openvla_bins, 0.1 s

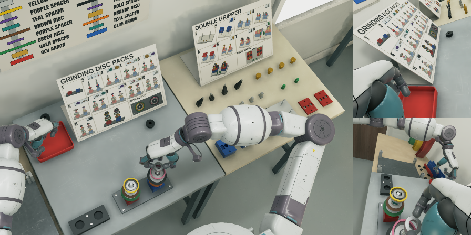R -69 181 1610, -12 62 78, -99 -5 -11, 15, tips 24 32 134, 26 81 135, 8 55 79. L -499 98 1688, -5 51 86, -44 76 -47, 29, tips 25 -24 134, 25 -92 135, 9 -55 93. Base. Camera 1676, 11 -48 -87

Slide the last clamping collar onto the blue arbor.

128 129 128 128 128 128 0 128 128 128 128 128 128 128 128 128 121 115 140 130 126 128 63 128 128 128 128 128 128 128 128 128 128 128 128
